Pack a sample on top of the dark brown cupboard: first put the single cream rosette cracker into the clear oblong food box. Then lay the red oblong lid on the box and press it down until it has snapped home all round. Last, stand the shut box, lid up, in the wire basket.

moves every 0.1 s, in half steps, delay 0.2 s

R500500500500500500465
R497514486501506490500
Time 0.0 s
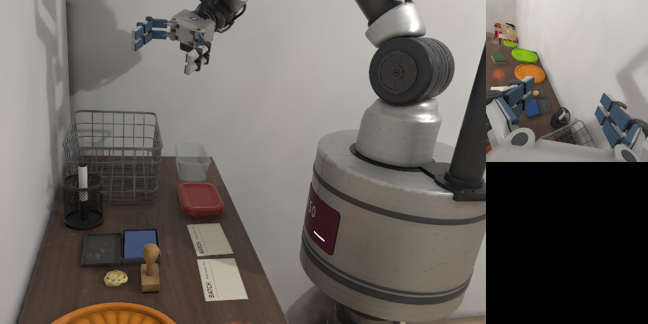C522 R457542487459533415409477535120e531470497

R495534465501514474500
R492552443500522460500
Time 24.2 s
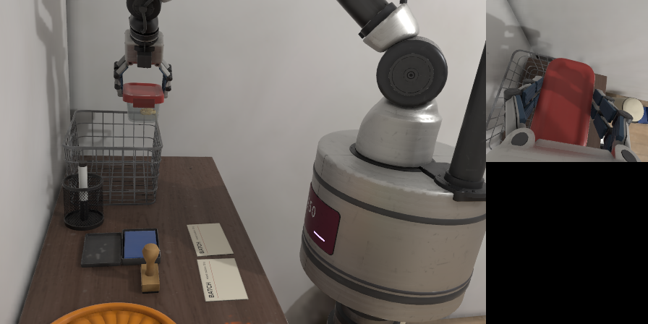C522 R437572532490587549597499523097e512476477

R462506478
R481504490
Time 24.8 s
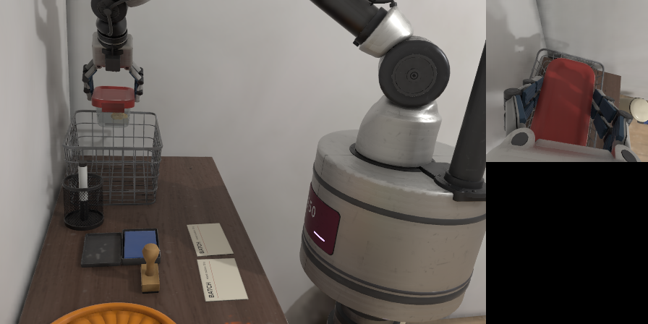C522 R424574525489587549597500524097e504485474

R500526500
R500556500
R502586500500500498500
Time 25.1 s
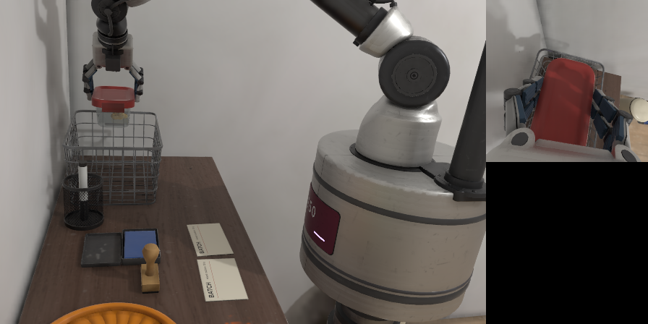C522 R424574525488587549597500524097e504485474

R500594500
R500598500
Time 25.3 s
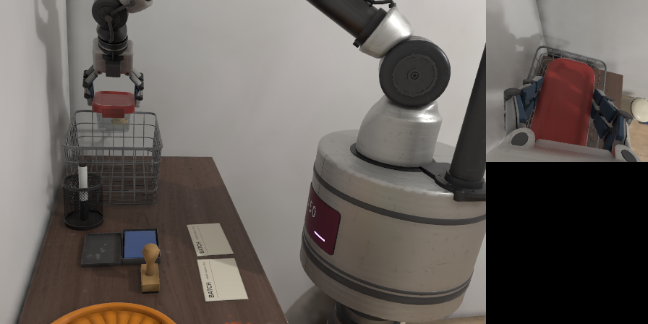C522 R424577525489587548597500524097e502488474

R500592500
R500582500
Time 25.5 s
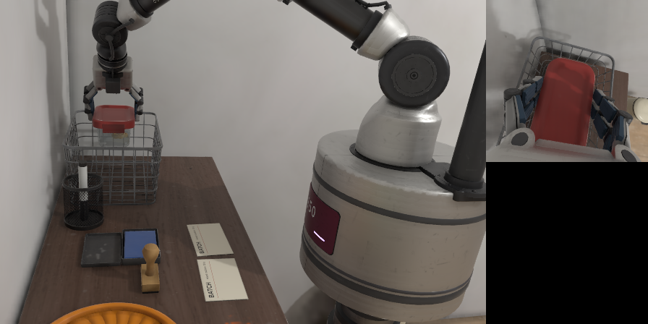C522 R424589525489587549597499524097e500493475

R500570498
R500556498
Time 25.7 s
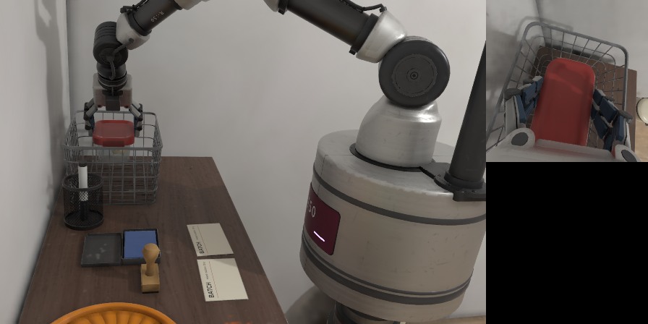C522 R424599525489587549597499523097e497498476

R500542500
R500530500
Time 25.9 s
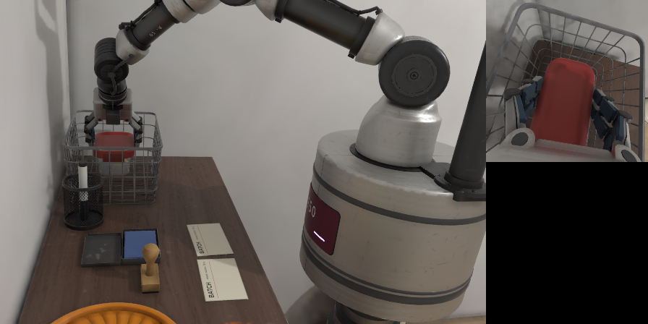C522 R424605525489587549597499523097e495503476

R500522500500500500512
R500512500
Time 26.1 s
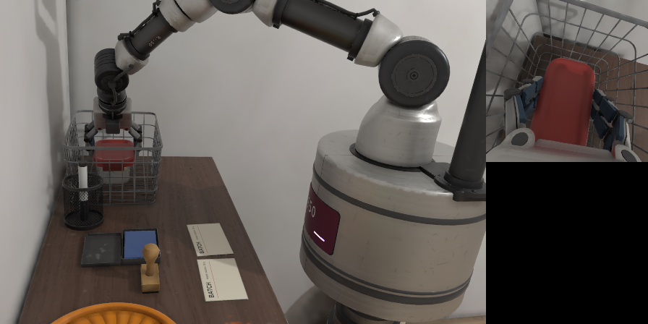C522 R424611525489587549597499524097e494506476

hold
hold
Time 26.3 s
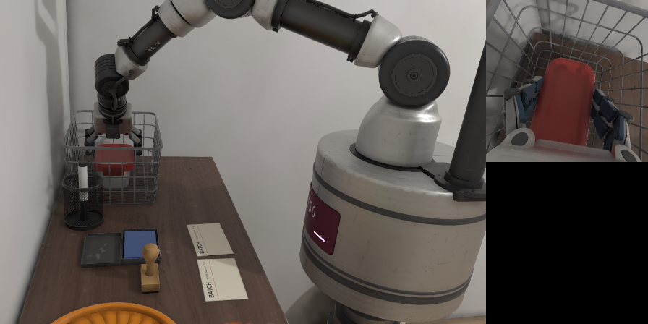C522 R424614525489587549597499524098e494508476

hold
hold
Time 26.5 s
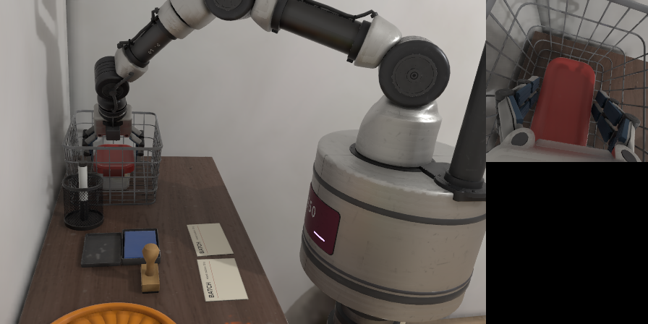C522 R424615525489587549597499524109e494509476

R500470496
R503440490
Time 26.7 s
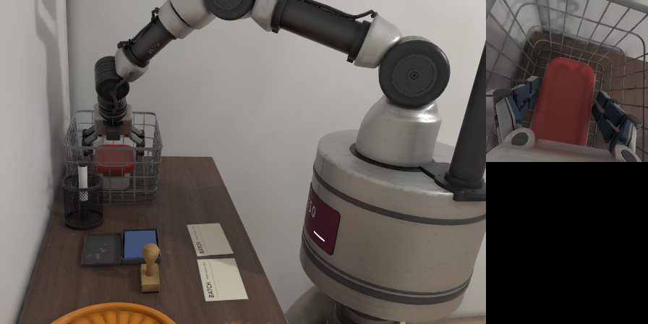C522 R424615525489587549597499524109e494509477

R504412484
R506404482500500500511
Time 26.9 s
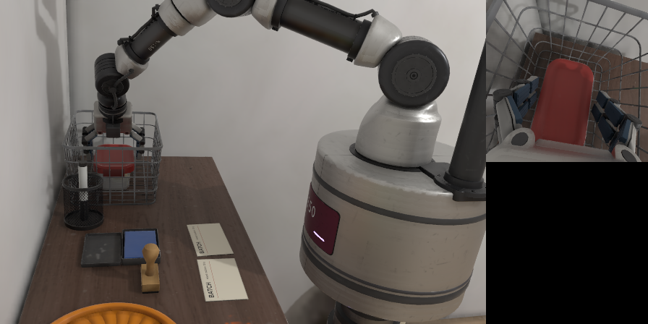C522 R424613525489587549597499524109e494507476

R504396476
R507396469
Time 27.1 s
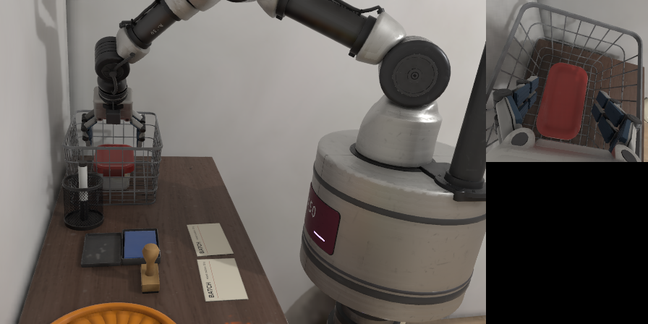C522 R425601523489587549597499524109e496500475

R510402459
R512410455
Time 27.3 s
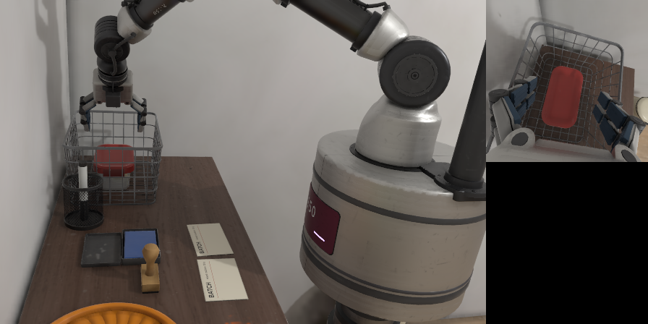C522 R425590520488587549597499524116e499493473

R512424457
R508436463
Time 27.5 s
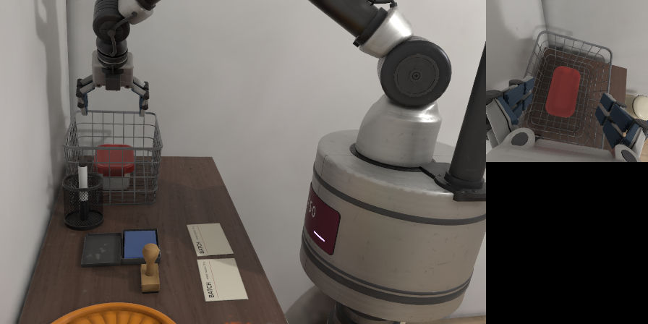C522 R426583517488586549597499524120e503486470

R505454472
R504468482
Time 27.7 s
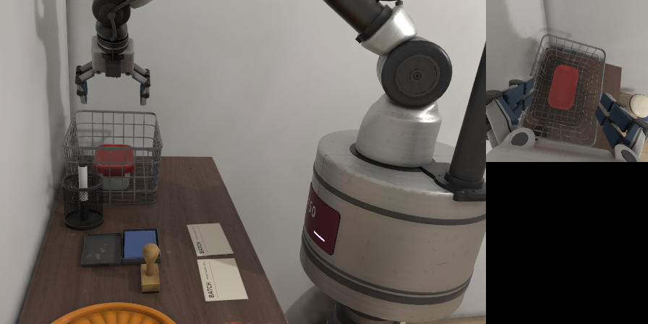C522 R428573511488586549597499524120e506480467

R503486490
hold
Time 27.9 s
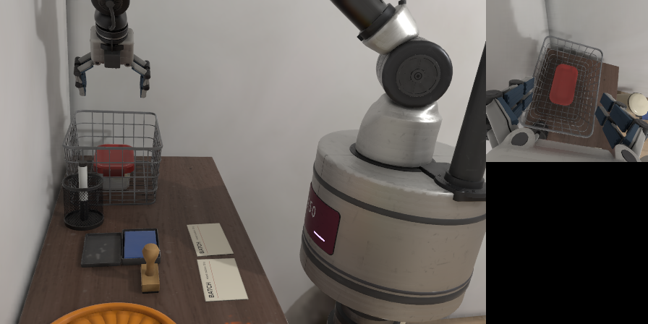C522 R428569509489586549597499524120e508477465

R500502500
hold
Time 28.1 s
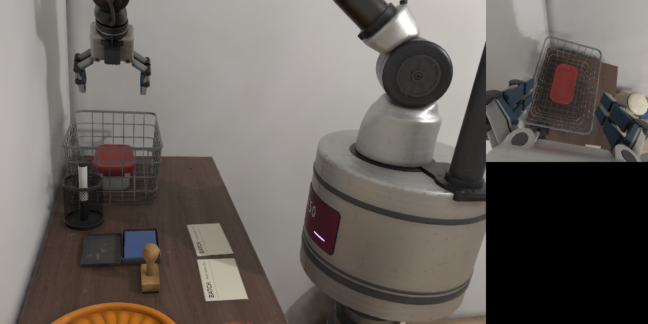C522 R428567508489587549597499524120e509476465

hold
hold
